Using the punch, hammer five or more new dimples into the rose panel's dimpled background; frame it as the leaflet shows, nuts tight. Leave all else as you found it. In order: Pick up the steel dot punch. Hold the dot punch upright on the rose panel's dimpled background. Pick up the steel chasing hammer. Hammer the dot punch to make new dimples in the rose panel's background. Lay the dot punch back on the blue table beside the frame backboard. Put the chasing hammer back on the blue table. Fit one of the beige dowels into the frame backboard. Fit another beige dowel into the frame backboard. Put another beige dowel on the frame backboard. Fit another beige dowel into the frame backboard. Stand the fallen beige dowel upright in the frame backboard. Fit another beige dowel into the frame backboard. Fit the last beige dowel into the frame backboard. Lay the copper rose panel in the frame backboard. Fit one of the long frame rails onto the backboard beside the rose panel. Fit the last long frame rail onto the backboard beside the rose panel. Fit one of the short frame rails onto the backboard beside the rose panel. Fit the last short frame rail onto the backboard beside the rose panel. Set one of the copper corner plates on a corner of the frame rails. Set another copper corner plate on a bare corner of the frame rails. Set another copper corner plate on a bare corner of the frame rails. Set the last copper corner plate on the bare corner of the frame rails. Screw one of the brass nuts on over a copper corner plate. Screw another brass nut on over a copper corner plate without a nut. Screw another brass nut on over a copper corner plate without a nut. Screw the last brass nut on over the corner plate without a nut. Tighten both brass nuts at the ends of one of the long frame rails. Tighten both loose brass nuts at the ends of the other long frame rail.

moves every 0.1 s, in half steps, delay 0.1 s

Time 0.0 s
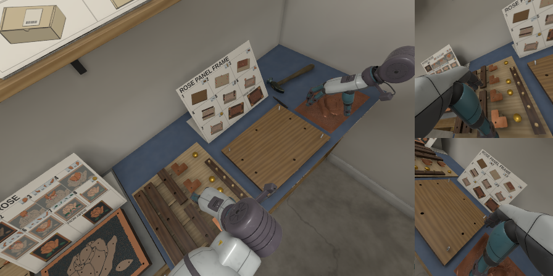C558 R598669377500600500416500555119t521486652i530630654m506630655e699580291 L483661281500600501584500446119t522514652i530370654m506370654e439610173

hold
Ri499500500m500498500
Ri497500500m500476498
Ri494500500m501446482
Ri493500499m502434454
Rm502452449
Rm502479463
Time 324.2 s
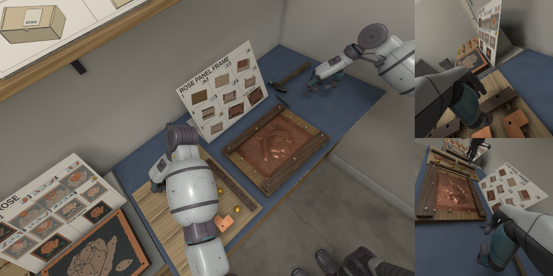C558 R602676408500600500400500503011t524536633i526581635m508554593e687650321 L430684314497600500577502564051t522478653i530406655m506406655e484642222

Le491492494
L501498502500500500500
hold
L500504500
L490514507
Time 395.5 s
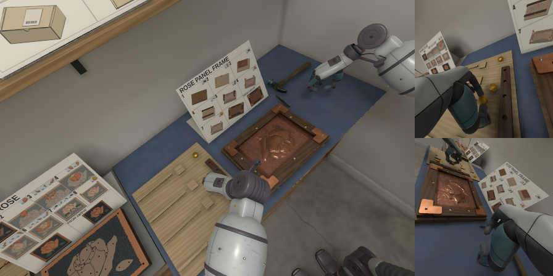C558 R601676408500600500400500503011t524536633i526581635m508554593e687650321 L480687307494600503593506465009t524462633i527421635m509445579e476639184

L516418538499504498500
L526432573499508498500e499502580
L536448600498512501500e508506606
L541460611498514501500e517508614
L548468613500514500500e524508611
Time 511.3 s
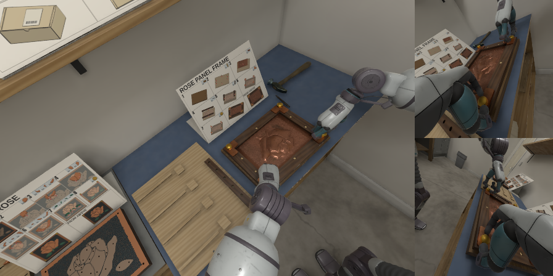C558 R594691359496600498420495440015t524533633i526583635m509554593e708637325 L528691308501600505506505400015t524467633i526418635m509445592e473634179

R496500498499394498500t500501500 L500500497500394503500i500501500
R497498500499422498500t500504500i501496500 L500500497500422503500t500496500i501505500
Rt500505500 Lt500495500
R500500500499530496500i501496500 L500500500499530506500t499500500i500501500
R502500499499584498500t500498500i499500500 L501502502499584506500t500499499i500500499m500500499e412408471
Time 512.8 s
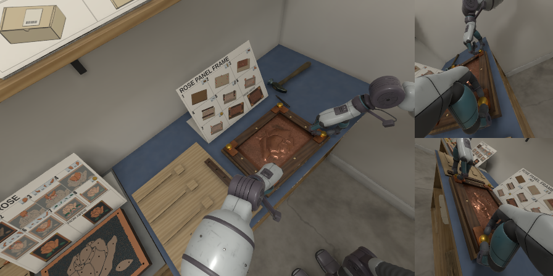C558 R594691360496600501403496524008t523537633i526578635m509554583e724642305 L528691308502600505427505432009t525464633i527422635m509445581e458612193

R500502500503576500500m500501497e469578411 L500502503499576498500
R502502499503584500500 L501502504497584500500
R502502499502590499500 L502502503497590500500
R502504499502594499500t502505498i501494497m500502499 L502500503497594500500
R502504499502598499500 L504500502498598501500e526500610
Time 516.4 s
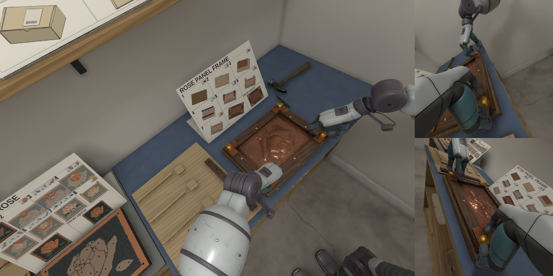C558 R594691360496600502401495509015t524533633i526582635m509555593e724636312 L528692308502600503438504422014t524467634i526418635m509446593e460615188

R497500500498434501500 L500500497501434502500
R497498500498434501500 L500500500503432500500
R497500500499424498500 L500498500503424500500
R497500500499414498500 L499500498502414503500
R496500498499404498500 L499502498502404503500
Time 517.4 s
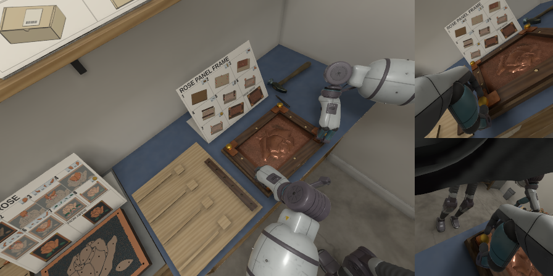C558 R593691359498600495469495405012t524535633i526579636m509555593e695634334 L528691307497600505562505422011t524464634i526421635m509446593e488651182

R503500500500598500500t501504499i501497498m500499496 L497500502500598503500t501498498i500501498m500500497
R504500502498600501500t501506498i501495498 L496500501500600500500t501495497i501504498m500501496
R502502503500592503500m500500496 L498500501500592497500
R502502503501582502500t500506498i500496499m500500496 L498500504499582496500t500495499i501505499m500500496
R503502500501572502500t501506499m500500496 L498500504499572496500m500500496
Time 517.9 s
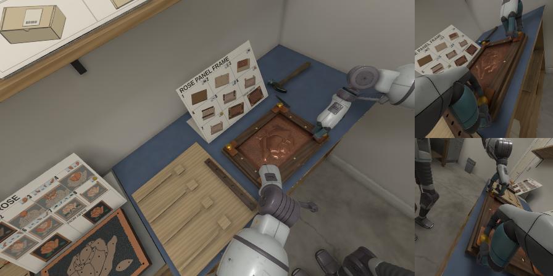C558 R593691360497600498409496458009t523537632i527578634m509554588e717634321 L528691308498600505484505401009t525463632i527421634m509447589e466625181

R503502500502568503500m500500496 L498500504499568496500t499495499m500500496
R502504499502566503500t502504499i500498500m500500496 L495500504500566497500m500500496
R502504499501566502500t503503499i500499500e528524447 L496500505499566498500m500500496
R502504499501566502500 L498500504499566498500t499494498i501506498m500500496
R502504499501566502500t502502500m500501501 L499500506498566497500
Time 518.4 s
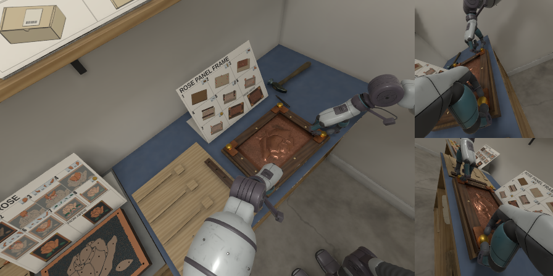C558 R594691360496600501402496520008t523537632i526578634m509554582e725638309 L528691308502600504429504429008t525463633i527422635m509446582e459613192

R502504499501574502500 L501500504498574497500m500499498
R500504497502584499500m500500502e453596398 L502502503497584500500
R500504497502590499500 L502502503497590500500
R500504497503596498500 L501502504497594500500t498494498m500499499
R502504499503600498500 L504502505497598500500e524504614
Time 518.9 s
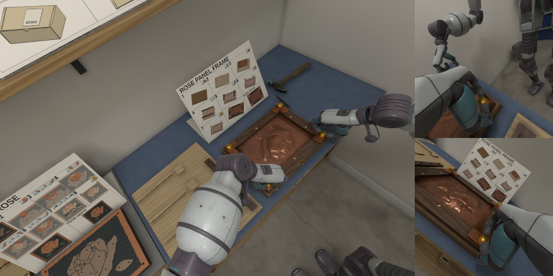C558 R595691360496600503441495581009t523537633i526578634m509554584e711661284 L529691308504600501400504495009t526463633i527422635m509445580e461614212

R500506500502602496500t502503499 L505502504497602500500
R499504498502604496500e338572428 L504500502497606500500
R498502497502610496500 L504500502497610502500
R498504497500612497500i500499500e323536461 L507500502497612502500t497494498i500504498e539482610
R496502498499582496500t501501500 L506500501497584502500t499497499i500502499
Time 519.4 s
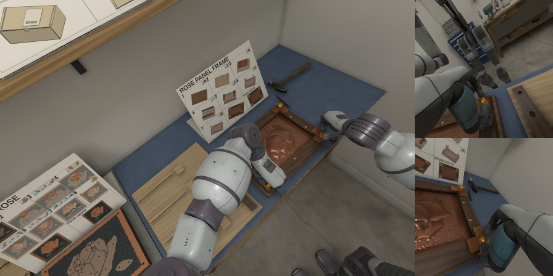C558 R595691359500600505534496594009t524537632i526578634m509554584e669679265 L529691307503600497440504580010t526464633i527423635m509445579e469612240

R499502498501538494500t499499500i500501500 L506500501497538502500t500499500i501500500
R503504500501478494500 L504502502498476504500t501501500i501500500
R502504503500420497500t500498501i500501500e624484523 L504502502500420503500i500499500
R504502505502394499500i500501500 L501500502500394500500t500502500
R502498503501392502500t500498500i500502500e673448554 L497498502502392499500t500502500i499498500e463508396
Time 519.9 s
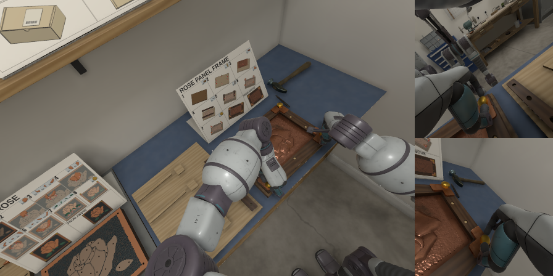C558 R595691359502600505523494597011t523535633i526579635m509554584e682676269 L529692308502600496431504572012t527465634i527421635m509445579e467614233

R501500502500394503500t499498500 L497500502502396499500t500503500
R500500503500396503500 L496500501503398498500
R500498503498400504500i500501500m500500502 L496500501503400498500t499500500i500498500m500501503e473496386
R500496503498406504500t501501500m500500505 L494500499503404498500m500500507
R500498503498410504500i499501500m500500506 L496500498503410498500m500500507
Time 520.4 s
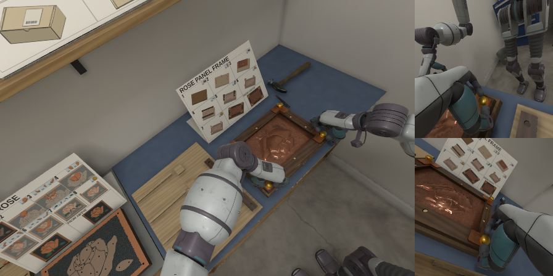C558 R594691360499600505434495575015t523533633i526581635m509554585e718654292 L529691309503600499401503485016t526468634i526418635m509445581e460614206

R501500502496434505500m500500505 L499500498505436496500t499499500m500500508
R504498505496470505500m500500504 L500498500505470496500m500500507
Lt499499500m500501506
Li499500500
hold
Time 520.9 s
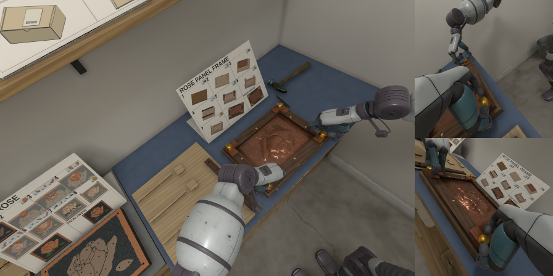C558 R594691360495600503411495544014t524534633i526582635m509554593e725643303 L528691309504600503414505449014t525466634i526418635m509446592e459613197

Rt500504500i500497501 Lt499496500i500504500
Rt500505500i500496501 L500500500501500502500t500495499i501505500
R499502498500510500500i500496500 L500500500501510502500i501505500
R499500498499526498500t500498500 L500500500500526500500t500502499i500502500e500496527
R499502498499536498500t501503498i501496498m500500498 L501500502497536500500t500497498i500504498m500500498
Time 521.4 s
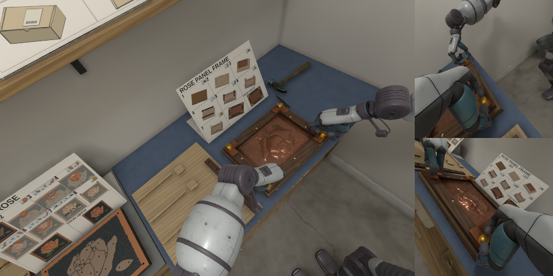C558 R594691360495600503413495549010t524536633i526579636m509554593e724645300 L528691308504600503411505454010t524464633i526421636m509446593e459613199

R500502500502540499500t501508496i501492496m500499496 L500500503498540501500t500492497i501508496m500500496
R502502499502540499500t502512495i502490495 L500502500500540500500t501488496i502511494
R500500497502540499500m500500496 L500502500500540500500m500500496
R499502498502542499500t502512496i502489496m500500496 L500502500498540501500t501488495i502512495m500500496
R499502498500542500500m500500496 L500502500498540501500m500500496
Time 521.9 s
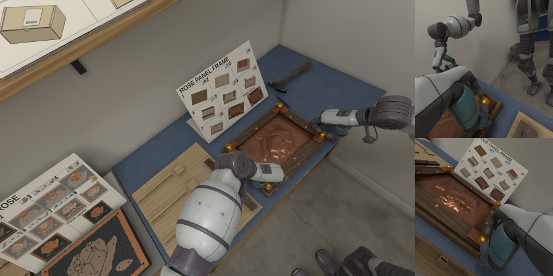C558 R595691360497600504437495577008t523537632i527577635m509554588e715658287 L529691309505600502401505490009t525463633i526422635m509446588e460614209

R499502498499540498500m500500496 L502504499497540500500t500489496m500500496
R499502498500540497500t504512495m500500496 L502504499498540501500m500500496e509498550
R499502498502542499500 L502504499498540501500
R499502498502542499500m500501497 L502504499498540501500m500500496
R499504498500540497500 L502504499498542501500
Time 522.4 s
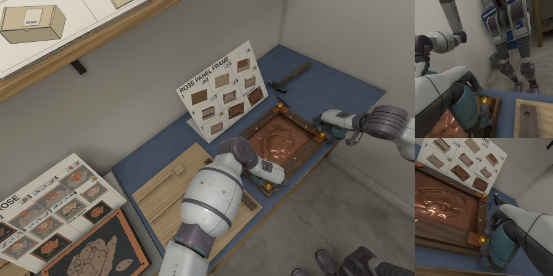C558 R595691360498600505469494595008t521537633i527577635m509554582e701668277 L529691308505600500404505526008t527463633i526422635m509446582e463614221

R499504498499540498500m500501498 L502504499498542501500i502511495m500499498
R498504497499532498500t502506498i500495498m500499500 L502506499498532501500t499495498i501505498m500499500
R496504498500518497500t500499500i500500501m500499501 L500506500498516501500t499500500i500499500m500500502
R496504498502492499500i500501500 L500506500498492501500t499500500
R496504501500464500500i500501500m500500501e556474529 L500506500500464500500t499501500
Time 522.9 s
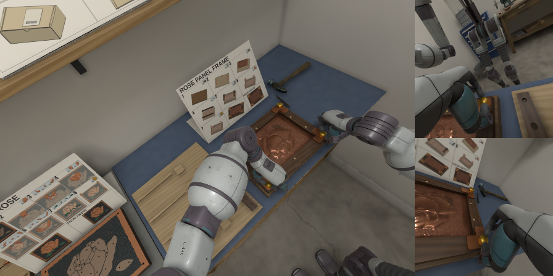C558 R595690359499600505493495600008t521536633i526577635m509554581e693672272 L529691308504600498413504549009t527463633i526422634m509445581e465614227

R498504501500448500500t501498500i500502500 L498504501500446500500t500501500i500499501
R500502503500442500500t500498500i500502500 L498500501500442500500t500502499i499498500e480496438
R501502502500456500500t500496500i500503500 L500500500502456499500t500503500i499497500
Rt500497500i500503500 L498500501502478499500t501503500
Rt501500500m500500504 Li500499500
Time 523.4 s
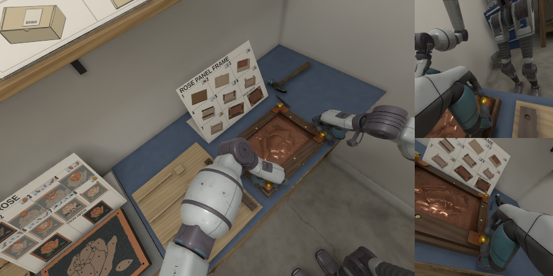C558 R595691360499600505455495589014t521533633i526581635m509554581e709664282 L529691308504600499401504511014t526467633i526419635m509446581e461614215

R499500498498498501500t502501500m500500507 L499502498t499500500i500499500m500500503
Ri499501500m500500508 Lt498499500m500500507
Rm500501507 Lm500500508
Rt501500500m499501505 Lt498500500m499500508
Rt501504500i500496500 Lt499496500i501504500
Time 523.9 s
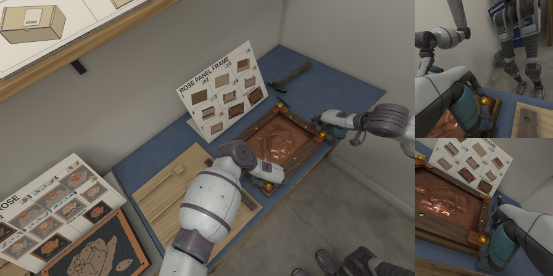C558 R595691360498600505454495588015t523533633i526583635m509554591e709663282 L529691308505600500401505510015t525467633i526418635m509446589e461614215

Rt501505500 Lt499495500i500505500
Ri501495500
Rt500498500i500495500 L500500500t500502500i499500500
Rt500498500i500499500 Lt501495497i501506497m500500499
Rt501506497i501494497m500500498 Lt501488495i502513494m501500496
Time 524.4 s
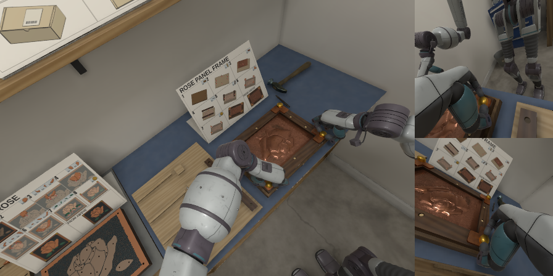C558 R595691360498600505454495588011t524535633i526578635m508554593e709663282 L529691308505600500401505510011t524465633i526421635m508446592e461614215

Rt501513495i502489494m501499496 Lt502483493i503516492
Rt501509497i501492496 Lm500500496
R500502500500508500500t501507498i501493497m500500496 L500502500500508500500t502483493i503517492m500500496
R500502500500522500500i501492497m500500496 L500502500500522500500m500500496
R500502500500530500500t501508497i501491496m500500496 L502502499500530500500m500500496
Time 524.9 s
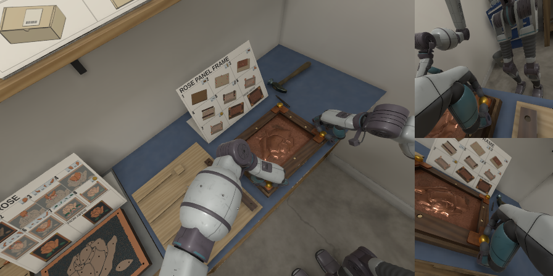C558 R595691360498600505460495592009t523537633i526577635m509554587e706665280 L529691309505600500402505517008t525463633i526422635m509446585e462614217

R500502500502532499500t502510496i502490496m500500496 L502502499498530501500m500500496
R499502498502532499500t503512495i502488495m500500496 L500502497498532501500
R499502498500532500500t504514494i503487494m500500496 L500502497500532500500t499485493m500500497
R499504498499532498500t505516493i503486493m500500497e454520481 L500502497500532500500e509494536
R498504497500532497500t505517493i502485493m500501497 L502504499498532501500t498485493i503515492m500499498
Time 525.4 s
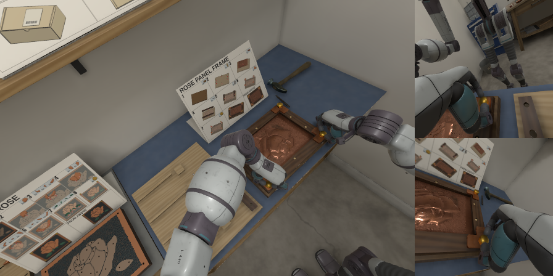C558 R595691360499600505488495599008t521537633i528576634m509554581e695672273 L529691308504600498410504544008t527463633i526423635m509446580e464614226

R498504497500524497500 L500504500498524501500t498485493
Rm500502499 L500504500500512500500i503514493m500498499
Lt497486494m500499499
R497504500500502500500t506516493i502486493
hold
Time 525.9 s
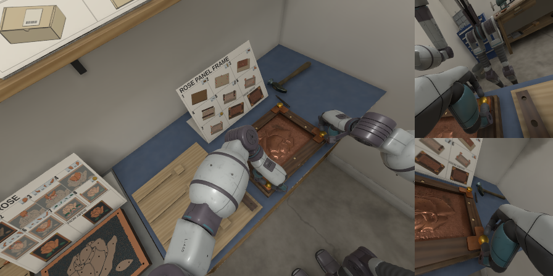C558 R595691359500600506499494600009t521537633i526576635m509556579e690674272 L529691308503600498415504553009t528463633i527423635m509444579e465614229

Rt506514494i502488495 Lt497487494i502513494
Rt503507498i501494498 Lt498494497i501506497
Rt500499500i500499500 L499504498t501500500i500501500
Ri500501500 Lt500501500i500499500
Rt500499500
Rt500499500i500502500 Lt500501500i500498500
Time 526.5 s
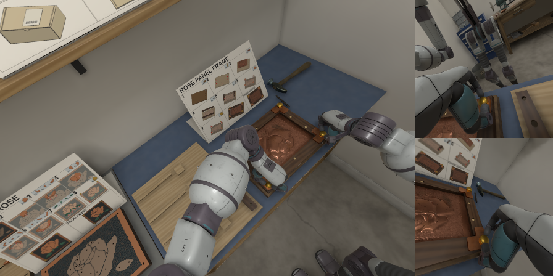C558 R595691359500600506499494600011t520536633i526578635m509556579e690674271 L529691308503600498416504554011t527464633i526422635m509444579e465614229

Rt500498500i500502500 Lt500502500i500498500
R500502500t501494500i499506500m500500501 Lt500506501i500494500m500500502
Rt503493501i499507500m500499506 Lt498505500i499493500m500501507
Rt503497500i499505500m500500507 Lt497502500i499495500m500502509
Rt502501500m500500507 Li499499500m500502509
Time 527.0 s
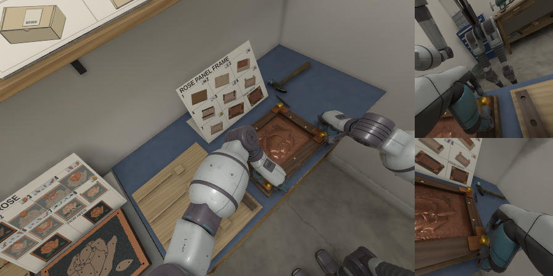C558 R595691359500600506499494600021t523529633i525585635m509555584e689674271 L529691308503600498416504554019t526470634i526414635m509445585e465614229

R500482500m500500507 L502482499i500501500m500500507
R500454500t501500500m500499507 L502454499i500501500m500499505
R489440518500492500500t501503500i500498500 L499440518502492503500t500499500
R469444545499482498500t501502500m500499502 L497446544505476506500t500496499i501503499
R450462574499470498500t501507498i501494498m500500497e473480592 L495464571508458511500t499499500i500502500m500500501e495480514
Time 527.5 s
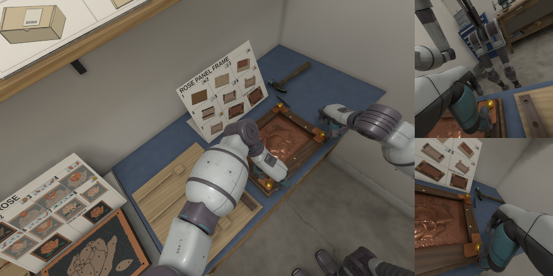C558 R592680363500600506493494600016t524532633i526584635m509555593e686673280 L529680312501600500411501547017t525468633i526416635m509445592e463610229

R435480594500462500500t500501500i500499500m500500501e474472601 L487480591509446513500t500498499e498484514
R430494604498458501500t500503499i500497499m500500499e472466597 L481494596511438512500t500495498i500505498m500500497e501494509
R428496605500458503500t500498501i500502501m500500502e470464594 L475496591512434506500t500501500i500501500m500501500e500498500
R428500605501458504500i500501501 L465494580511434502500t500498500i500503500m500500499
R427508603502458503500 L455498570510434500500t500502501i500498501m500500502
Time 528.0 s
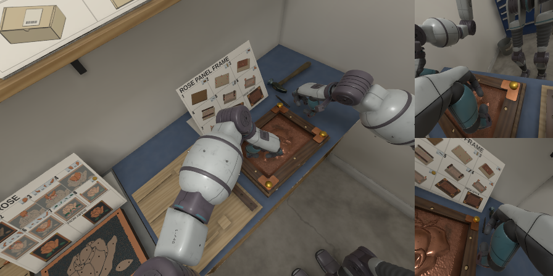C558 R573677390499600504457496590013t525534633i526582634m509554593e677663306 L523677336490599505401491491012t524465633i526419635m509446592e463608232

R436520592502462503500 L447500563509434499500i500498501
R450536574500470503500 L443504557508434494500
R471538546500482503500 L437506546507434492500
R487518517 L430506539506434491500e490502465
L422506529506434488500e489500461
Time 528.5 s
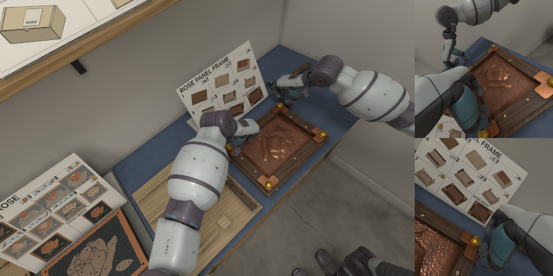C558 R562683407498600503437496578014t525534633i526582635m509555593e669657318 L507677351493600503424497435014t524466633i526417635m509446593e462609227

L418508520505434486500e490504455
R502502499501500502500 L424520511505442489500e493510460
L440538506504456492500e498516470
L464536502504474495500e501514482
L484520499
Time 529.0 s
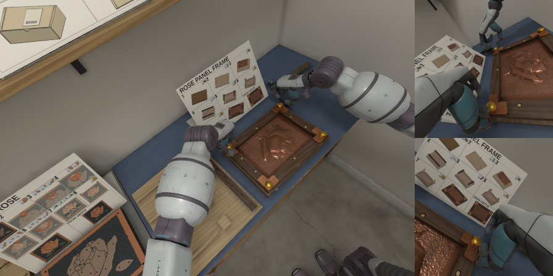C558 R562683406497600504437495578014t525534633i526582635m509555593e670657317 L490683354502600505460505408014t524466633i526417635m509446593e461611219

L494502499501498502500
hold
hold
L500502500500500500500
R497504500 L502504499
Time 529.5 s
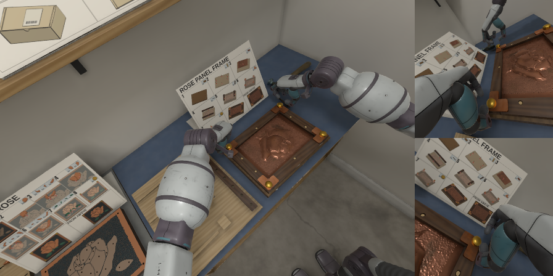C558 R562683407497600504437495578014t525534633i526582635m509555593e670657317 L490683354501600505461505408014t524466633i526417635m509446593e461611218

R490518493 L514518495
R483530487 L520530490499500498500
R487534489 L514534492
R495526496500494500500 L503526498500494500500
R500514500500470500500 L502516499500470500500e517542480
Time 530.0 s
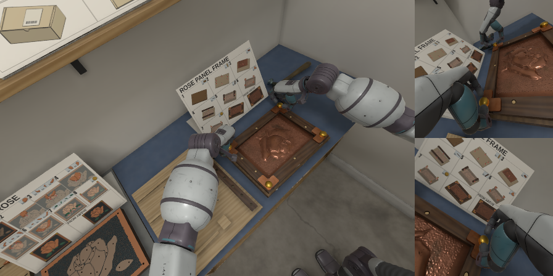C558 R559690405497600504436495577014t525534633i526582635m509555593e668659315 L493690353502600505463505407014t524466633i526417635m509446593e462614218

R498504501500448500500 L503506500500448500500e537576466
R501500502500438500500 L503502498500438500500e551594465
R500498503500432503500t499500500 L499498498501432502500
R498502501498424501500 L498502497500424503500e552574489
R497498502498420501500e479454553 L497500500501418504500
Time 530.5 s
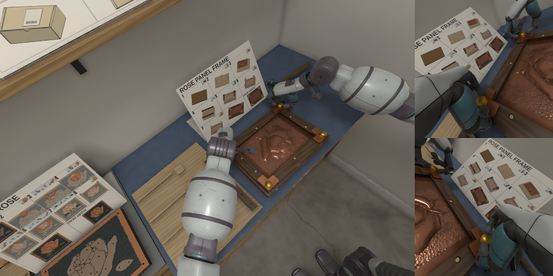C558 R559691404496600502404496528015t524533633i526582635m509555593e674648328 L493690352500600505520505402014t524466633i526417635m509446593e474635212

R497498502498416501500 L500502500500414503500
R498498501498412501500 L502500499500410503500
R497500500497406500500 L503500498500406503500
R494498499497398500500 L503500498498400504500e586550581
R494496499497402500500t500502500i500498500 L503500500498402504500t500498501i500502500
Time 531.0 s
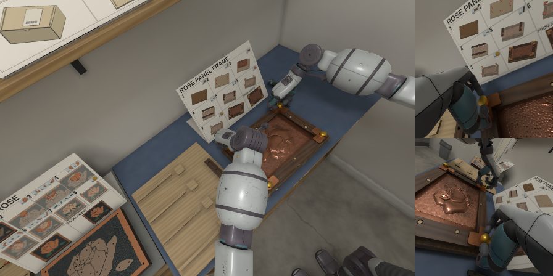C558 R558691404496600499416495446015t524533633i526582635m509555593e656634342 L492690351497600504587504451014t524466633i526417635m509446593e494651223

R497496500497438500500t500505500i500495500 L503500500498438504500t500495501i500505500
R499498498498486497500 L503502498496486505500t499500500i500505500
R502498499499544496500t501500500i500501500 L499500498498544504500t500499499i500501499m500500499e458482466
R503496500500586497500t501501499i500499499m500500498 L497498500498586501500t500497498i500502498m500500497
R503498498500600500500t501504498i501497498m500499496 L499498498500598500500t501494498i501504498m500501496e411452419
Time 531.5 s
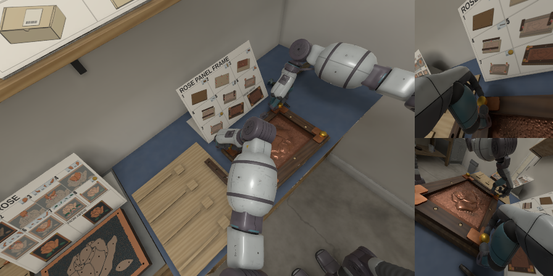C558 R558691405497600497413497451012t524535633i526580635m509555593e656634342 L492691352495600502584505446011t524465633i526421635m509445592e493650223

R503496498500596503500t501505498i501495498 L498498501502596499500i501504498m500500496
R502498499501590504500t501507498i501495499m500500496e569562435 L500498503502592496500t500495498i501506498m500500496
R503500500502586503500m500500496 L500498503502588496500m500500496
R502500499503584500500m500500496e531552440 L500498503502584496500m500500496
R502500499503580500500m500500496 L500498503501578494500t501495499m500500496
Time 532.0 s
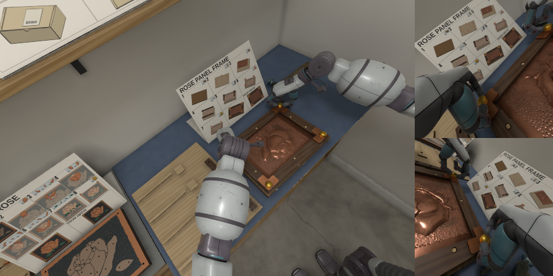C558 R559690405496600501405496532009t524537633i527578635m509554586e673649327 L492691353497600505516505401009t524463632i526421635m509446585e474634212

R500500500501572502500t501506498i501495498m500500496 L501498502501572494500m500500496
R500500500503568500500m500500496 L501498502500568497500
R502500499503566500500 L501498502500566497500m500500497e475452531
R502500499502566499500m500501497 L501498502499566496500
R500500500502566499500 L501498502500566497500m500499498
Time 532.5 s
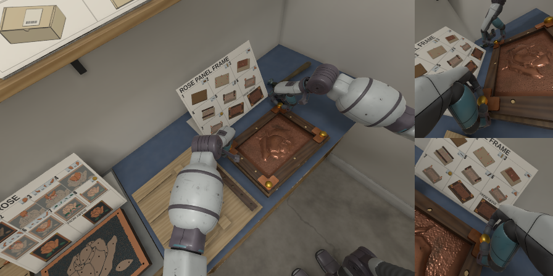C558 R560690405497600503444495583009t524537633i527578635m509554580e667660314 L493691353501600504454504411009t524463633i526421635m509446580e466622218

R502500499503566498500 L502498503500566497500
R500500497502574496500 L502498503499572498500
R500500497500584497500 L504498502499582498500
R499500498500592497500 L504498502500590500500
R499500498502598496500e376494479 L504498502498598501500e540472619
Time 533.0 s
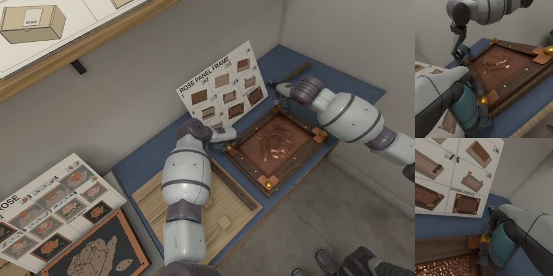C558 R560690404499600504513496599009t524537633i527578635m509555579e643666302 L493691353505600503407506464009t524463633i526421635m509445579e473621237

R500500497502604496500 L506500501497602502500e547454632
R498500497499608496500e368458510 L504500499497606502500
R496500495499606496500t501505498i500496499m500501499e393438544 L504498499497606502500
R498500497499574496500t500502499i500498499m500501500 L504498499497574502500t500498499i500502499
Rt500499500i500499500m500499500 Lt500499500i500499500
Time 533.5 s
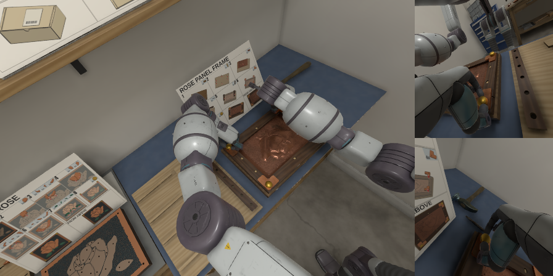C558 R560690403504600503585495553010t524537633i527578635m509556579e616656306 L494691353506600499413506550010t525464633i526422635m509445579e486610266

R502498499500470497500i501500500m500499501e540516503 L500500497496470505500t499500500
R501498502502416499500t500499500i500501500 L496500498498416504500t499500500i500498500
R504500502500390500500t500498500i500501499e643544499 L496502498500388503500t500501499e427536373
R503496500500384500500t500497500i500502499 L496498498500382500500t501502500i500498500
R501494502500392503500 L496496498502390499500t501502499i500498500
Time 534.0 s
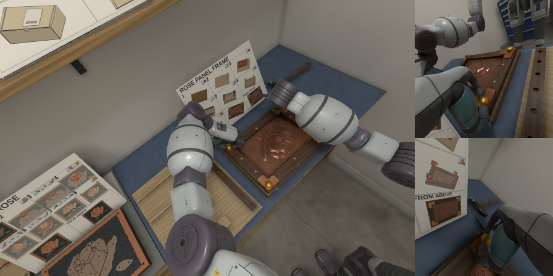C558 R560690404503600505531494595013t524534633i527580634m509555579e641663307 L494691353504600500402504482013t524466633i526420635m509445579e474616246

R501500502498402504500e628496526 L496502498503400500500e452518377
R501500504499410506500t500501500m500500502 L496500498504408499500
R502500503499420506500m500499504 L496500498504420499500t500499500m500501504
R501500502498428504500i499501501m500500507 L499500498504428499500m500500507
R500498503500434503500m500500508 L502500499504434499500i499499500m500500507e504530440
